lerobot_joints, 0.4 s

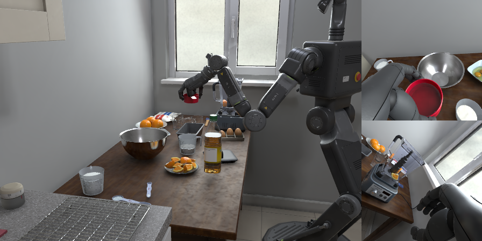R joints -20 55 15 139 41 -47 11, 386 -289 298, 46 4 -89, 81 39 44, 31, tips 15 23 124, 21 70 126, 4 70 125, -13 71 121, -27 72 109. L joints 14 34 39 119 22 -104 46, 384 536 345, 39 -20 -90, -45 -89 0, 67, tips 15 -6 124, 24 -88 125, 6 -87 125, -10 -43 56, -22 -42 51. Torso joints 391. Base. Camera -845 1487 653, 78 -57 -26, -59 -81 -1
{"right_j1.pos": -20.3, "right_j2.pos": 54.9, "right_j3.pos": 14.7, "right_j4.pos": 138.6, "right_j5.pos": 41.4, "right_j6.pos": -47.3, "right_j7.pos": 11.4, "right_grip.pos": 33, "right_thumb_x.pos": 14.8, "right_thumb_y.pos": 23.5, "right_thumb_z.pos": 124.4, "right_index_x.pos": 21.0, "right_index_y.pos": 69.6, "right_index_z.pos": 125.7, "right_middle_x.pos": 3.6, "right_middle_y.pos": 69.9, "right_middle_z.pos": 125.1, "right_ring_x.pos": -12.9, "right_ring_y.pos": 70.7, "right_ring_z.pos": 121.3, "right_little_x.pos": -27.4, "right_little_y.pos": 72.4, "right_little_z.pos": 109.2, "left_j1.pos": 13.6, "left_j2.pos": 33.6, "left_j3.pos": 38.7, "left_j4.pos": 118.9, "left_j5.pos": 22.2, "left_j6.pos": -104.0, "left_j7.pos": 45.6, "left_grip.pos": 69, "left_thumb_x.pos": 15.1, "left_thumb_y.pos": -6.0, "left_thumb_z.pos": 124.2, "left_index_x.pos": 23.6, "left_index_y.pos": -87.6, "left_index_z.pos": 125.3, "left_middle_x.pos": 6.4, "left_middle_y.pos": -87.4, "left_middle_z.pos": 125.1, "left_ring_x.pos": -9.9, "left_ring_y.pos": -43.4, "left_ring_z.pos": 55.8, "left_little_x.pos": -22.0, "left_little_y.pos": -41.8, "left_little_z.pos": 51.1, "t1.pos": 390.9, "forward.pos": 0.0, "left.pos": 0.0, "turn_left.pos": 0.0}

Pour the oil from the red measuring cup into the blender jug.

{"right_j1.pos": -20.3, "right_j2.pos": 54.9, "right_j3.pos": 14.7, "right_j4.pos": 138.6, "right_j5.pos": 41.5, "right_j6.pos": -47.2, "right_j7.pos": 11.4, "right_grip.pos": 32, "right_thumb_x.pos": 14.7, "right_thumb_y.pos": 23.7, "right_thumb_z.pos": 124.4, "right_index_x.pos": 21.0, "right_index_y.pos": 69.6, "right_index_z.pos": 125.7, "right_middle_x.pos": 3.6, "right_middle_y.pos": 69.9, "right_middle_z.pos": 125.1, "right_ring_x.pos": -12.8, "right_ring_y.pos": 69.9, "right_ring_z.pos": 121.2, "right_little_x.pos": -27.6, "right_little_y.pos": 72.8, "right_little_z.pos": 109.3, "left_j1.pos": 21.6, "left_j2.pos": 31.9, "left_j3.pos": 24.6, "left_j4.pos": 119.4, "left_j5.pos": 21.3, "left_j6.pos": -105.9, "left_j7.pos": 48.7, "left_grip.pos": 54, "left_thumb_x.pos": 16.0, "left_thumb_y.pos": -25.7, "left_thumb_z.pos": 123.0, "left_index_x.pos": 23.5, "left_index_y.pos": -78.0, "left_index_z.pos": 125.2, "left_middle_x.pos": 6.3, "left_middle_y.pos": -77.8, "left_middle_z.pos": 124.1, "left_ring_x.pos": -10.0, "left_ring_y.pos": -43.6, "left_ring_z.pos": 55.6, "left_little_x.pos": -21.6, "left_little_y.pos": -41.8, "left_little_z.pos": 51.2, "t1.pos": 390.9, "forward.pos": 0.0, "left.pos": 0.0, "turn_left.pos": 0.0}
